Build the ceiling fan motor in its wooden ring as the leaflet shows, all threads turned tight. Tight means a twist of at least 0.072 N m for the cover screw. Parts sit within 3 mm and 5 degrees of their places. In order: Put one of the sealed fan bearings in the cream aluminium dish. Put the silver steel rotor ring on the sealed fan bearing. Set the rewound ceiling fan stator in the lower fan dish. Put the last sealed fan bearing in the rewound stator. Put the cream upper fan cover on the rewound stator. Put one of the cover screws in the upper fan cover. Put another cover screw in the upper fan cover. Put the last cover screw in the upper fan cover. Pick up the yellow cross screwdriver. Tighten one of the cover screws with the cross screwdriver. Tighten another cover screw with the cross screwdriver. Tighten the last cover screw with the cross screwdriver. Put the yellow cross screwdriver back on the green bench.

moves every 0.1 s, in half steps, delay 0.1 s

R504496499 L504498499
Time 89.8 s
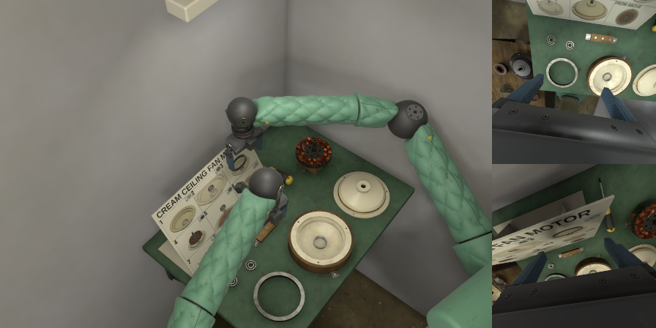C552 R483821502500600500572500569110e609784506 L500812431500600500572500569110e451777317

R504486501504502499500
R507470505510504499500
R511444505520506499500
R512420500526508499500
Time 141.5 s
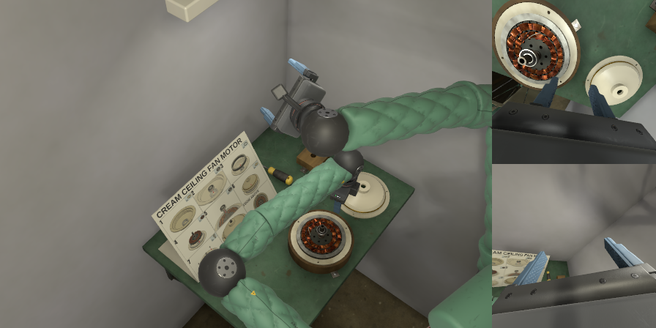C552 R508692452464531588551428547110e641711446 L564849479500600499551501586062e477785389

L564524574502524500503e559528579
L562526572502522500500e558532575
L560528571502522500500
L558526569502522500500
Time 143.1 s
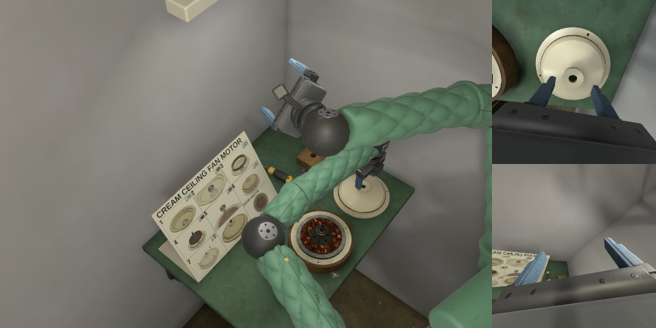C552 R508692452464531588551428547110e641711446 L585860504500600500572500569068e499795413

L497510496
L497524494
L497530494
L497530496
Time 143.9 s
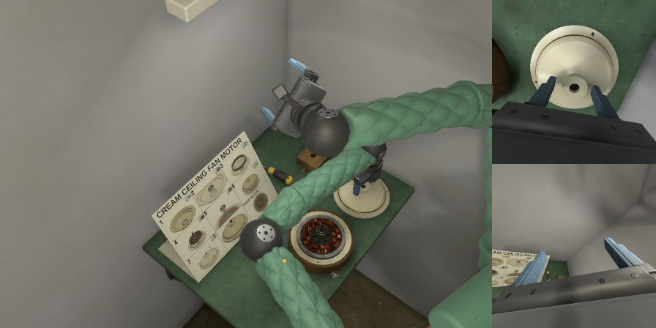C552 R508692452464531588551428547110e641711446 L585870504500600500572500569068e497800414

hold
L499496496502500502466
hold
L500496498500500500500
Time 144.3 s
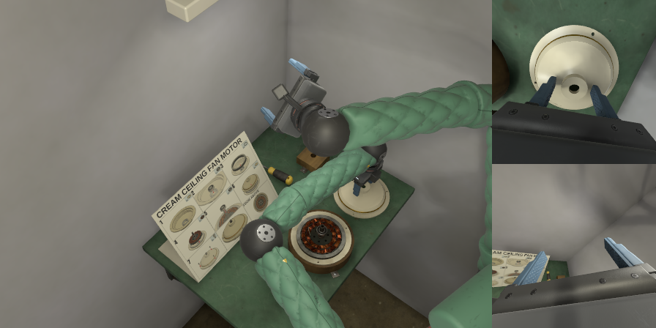C552 R508692452464531588551428547110e641711446 L585870504500600500572500569045e497800414

hold
hold
hold
L499478496e502494500
L497458492e499482494
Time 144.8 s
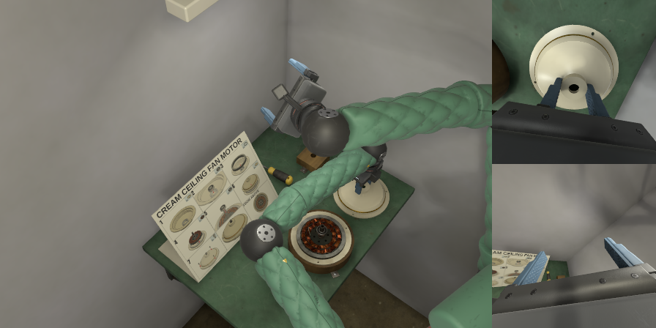C552 R508692452464531588551428547110e641711446 L585870504500600500572500569045e498799414

L487430482500498500500e489470481
L475410467500496500500
L463406452502494500500
L454414442502492500500
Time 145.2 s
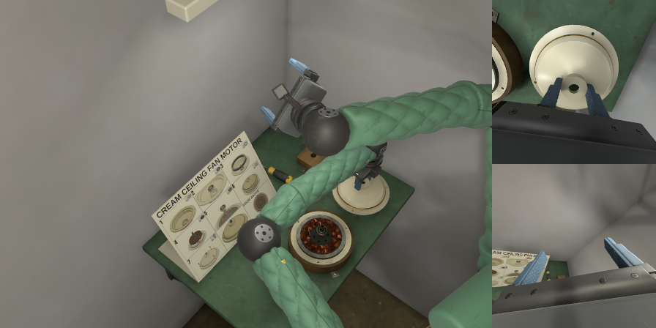C552 R508692452464531588551428547110e640711446 L581855499500600500571500571045e493790407

L449430436500490500500
L444436431498490500500
L444444429498490500500e447476432
L442448425500488500500e446476427
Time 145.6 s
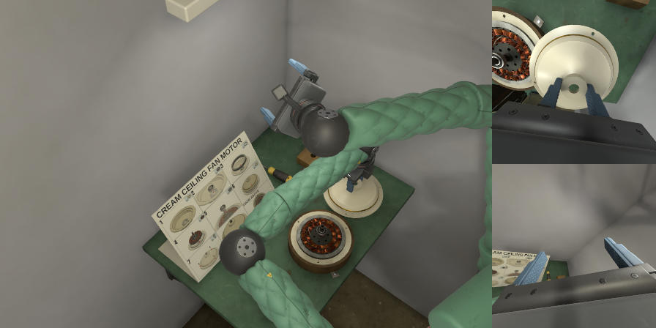C552 R508692452464531588551428547110e641711446 L568839483500600500565500576045e481782392

L439456421500488500500e443484421
L437462418500488500500e442492417
L435470418500488500500e444496415
L435482420500488500500e444504415
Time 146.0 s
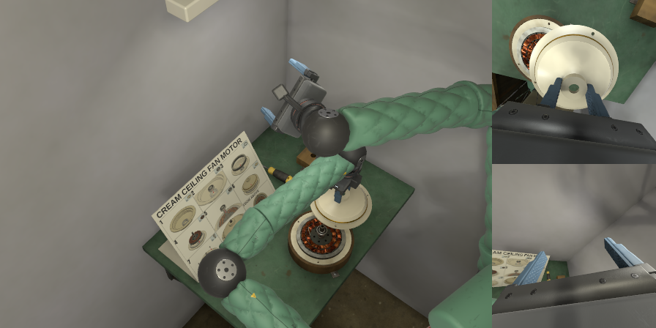C552 R508692452464531588551428547110e641711446 L556833469500600500558500581045e470778374

L442502427500490500500e449514424
L454520442498492500500e460522443
L473538467498494500500e472528469
L492548489e483534496
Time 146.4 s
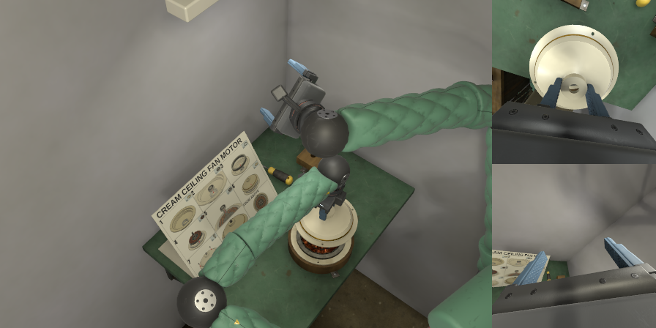C552 R507692451464531588551428546110e641711446 L544837455500600500552500585045e461781361

L502552498e489534508
L504550499e491532511
L504538499e491528509
L504526497e493524507
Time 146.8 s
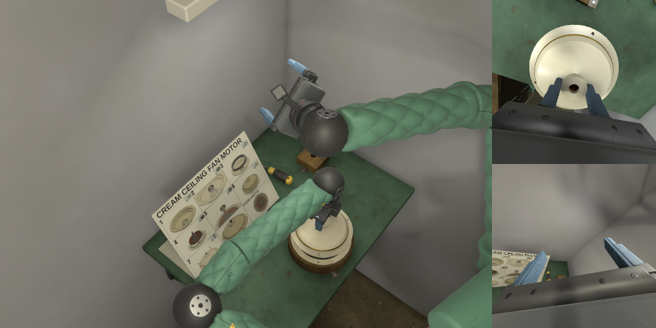C552 R507692452464531588551428547110e641711446 L544848455500600500552500586045e459786362

L502512498e496512503
Le498508502
hold
hold
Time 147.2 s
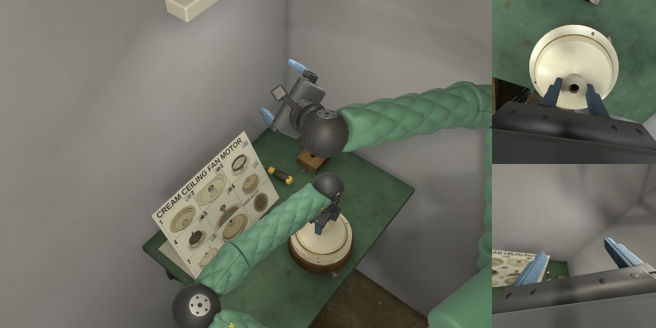C552 R507692451464531588551428547110e641711446 L544850455500600500552500585045e459787363

hold
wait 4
L504502499
L504510499
L504514499
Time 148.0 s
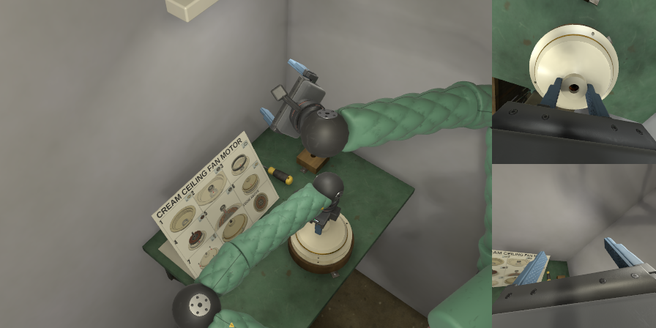C552 R507692451464531588551428547110e641711446 L544851455500600500552500585045e459788363

L504514499
L504512499
L502512500
L502510500
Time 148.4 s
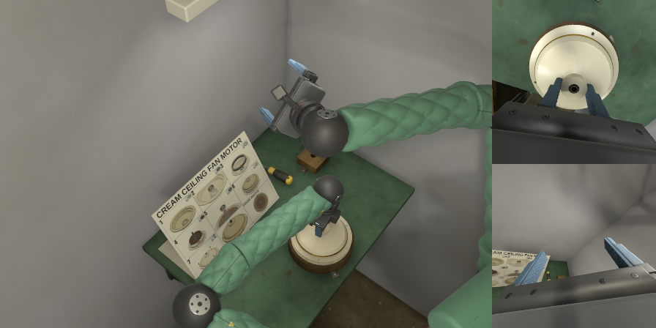C552 R507692451464531588551428547110e641711446 L544855455500600500552500585045e459790364

L502508498
L502502498
hold
hold
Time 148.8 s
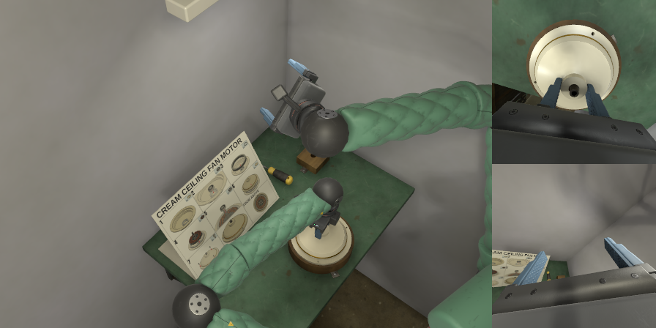C552 R507692451464531588551428547110e641711446 L544857455500600500552500585045e458791364

L502500500500500500517
hold
hold
hold
L502488500
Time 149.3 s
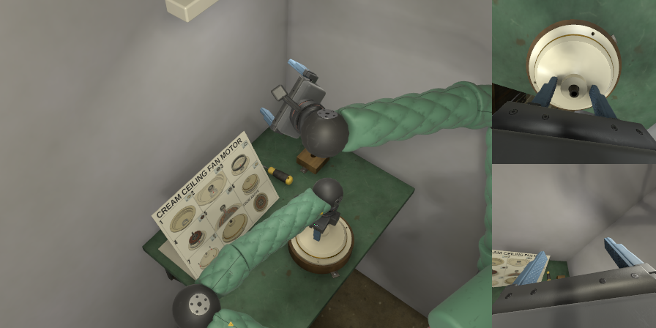C552 R507692451464531588551428547110e641711446 L544858455500600500552500585062e458792364

L502472498
L498464500e501488494
L491466505502500500497e501490494
L470484516500504500500e493508493
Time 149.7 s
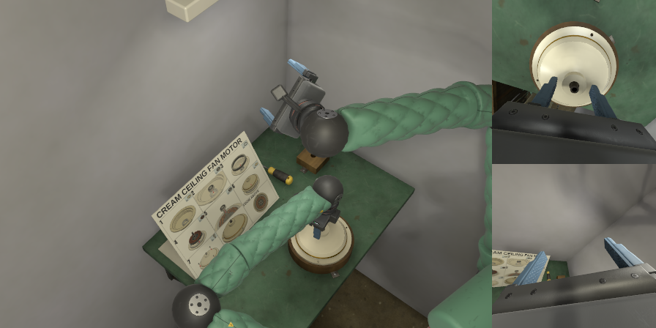C552 R507692451464531588551428547110e641711446 L543852455500600500552500585062e459788363

L443506528500508500500e487526492
L424524536500508500500e483538490
L416534539500508500481e483542492
L416538539500508502471
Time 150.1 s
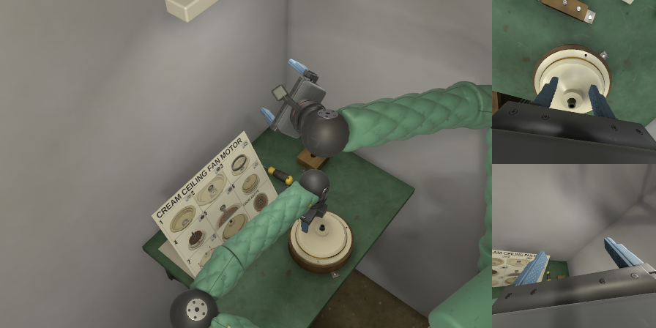C552 R507692452464531588551428547110e641711446 L530855462501600500556500583049e455794360

L418540539500510502500
L420540539502510502491
L426540536502508500500
L439534528500506500497e495530507
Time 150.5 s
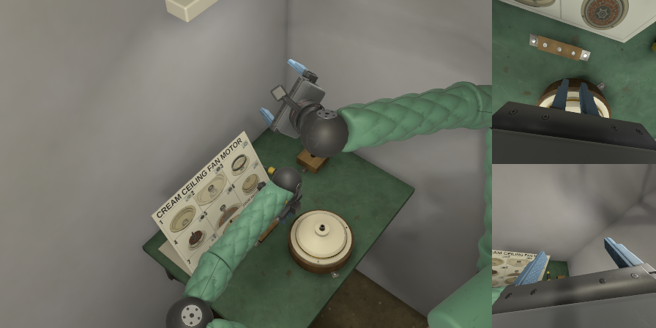C552 R507692451464531588551428546110e641711446 L510866472501600500563499578021e453803359

L462522517500504502500
L481508511
hold
hold
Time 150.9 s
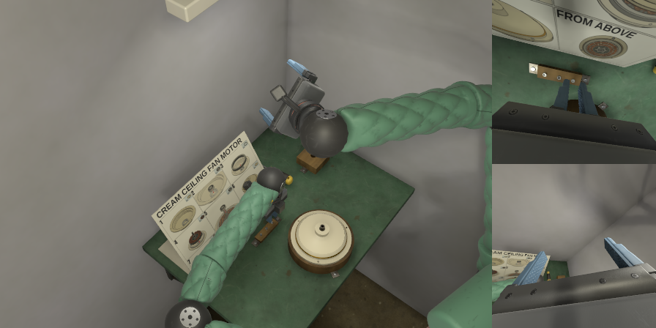C552 R507692451464531588551428546110e641711446 L504869474500600500564500577018e452804359

hold
L502498500
hold
hold
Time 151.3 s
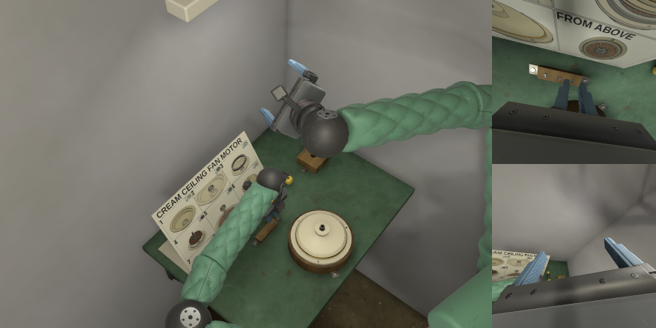C552 R507692451464531588551428547110e641711446 L504869474500600500564500577018e452804359

hold
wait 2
L502512500
L502526500
L502530498
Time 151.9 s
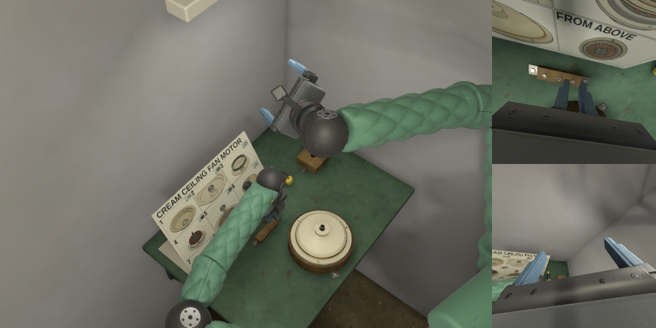C552 R507692451464531588551428546110e641711446 L504871474500600500564500577018e452806360

L502524498
L502512500
L504502499
hold
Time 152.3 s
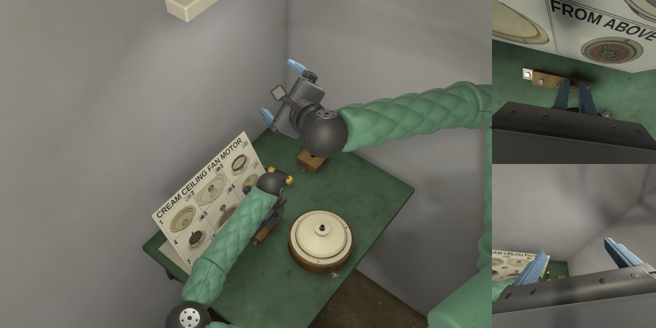C552 R507692451464531588551428547110e641711446 L503876474500600500564500577018e452808360

L504498499498500500482
hold
hold
hold
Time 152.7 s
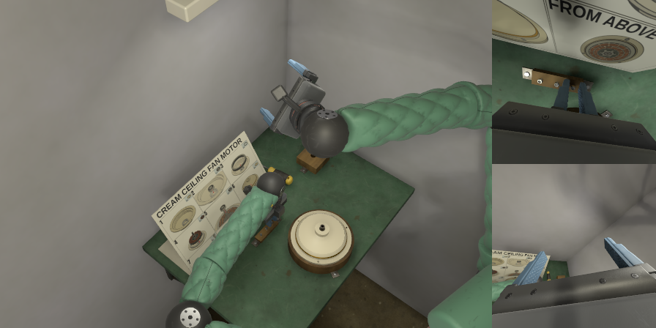C552 R507692451464531588551428547110e641711446 L504876474500600499564500577008e452808360

hold
L502496500
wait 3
L502480500
L506462499
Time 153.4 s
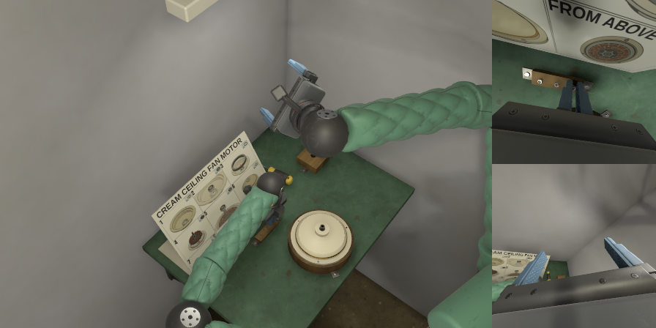C552 R507692451464531588551428547110e641711446 L504875474500600499564500577008e452807360

L527444494
L553438491e512470511
L577438488e519466524
L587446486500502500500e520472528
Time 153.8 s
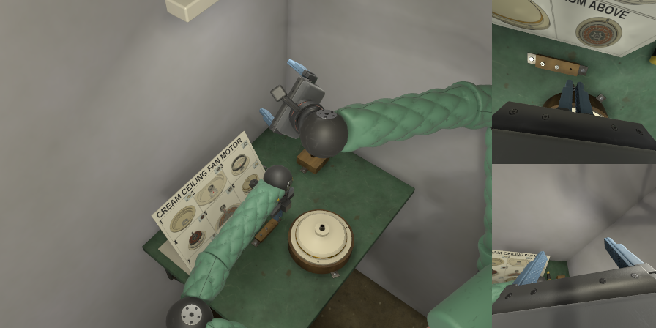C552 R507692451464531588551428546110e641711446 L513862472500600500564500577008e454800362

L577468488e516486526
L556486493e511496521
L530506496
L510516497
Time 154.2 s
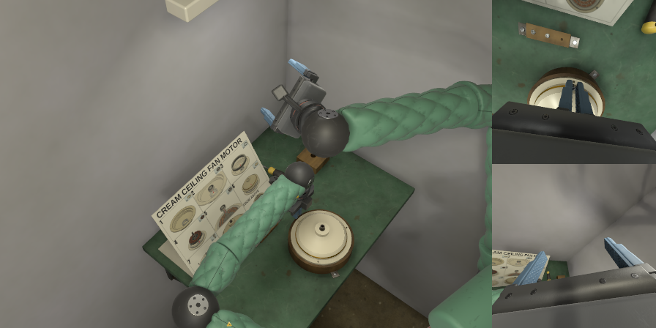C552 R507692451464531588551428547110e641711446 L526859471500600500565500576008e457797365

L502512498
hold
hold
hold
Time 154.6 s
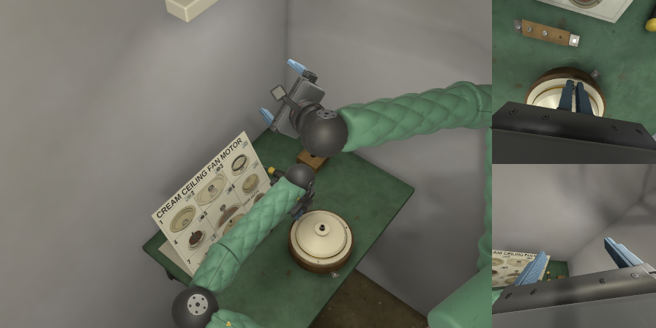C552 R507692451464531588551428547110e641711446 L526861470500600500565500576008e457798366

hold
hold
hold
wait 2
L504504497
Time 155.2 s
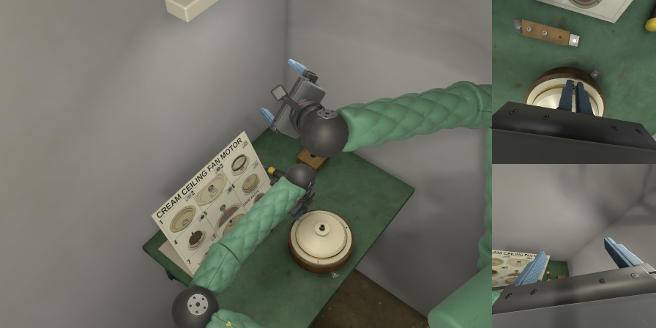C552 R507692451464531588551428547110e641711446 L526861470500600500565500576008e457798366

L504512497
L502514498
L502510498
L502508500
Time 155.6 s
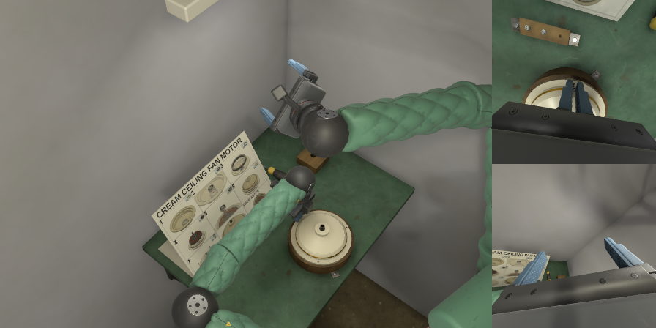C552 R507692451464531588551428547110e641711446 L526864470500600500565500576008e456799366

L502508500
L502506500
L502504500
L502502500
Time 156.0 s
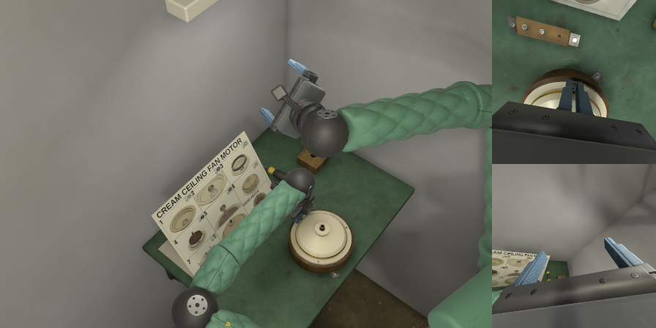C552 R507692451464531588551428547110e641711446 L526866470500600500565500576008e456800366

hold
hold
L502498498500500500510
hold
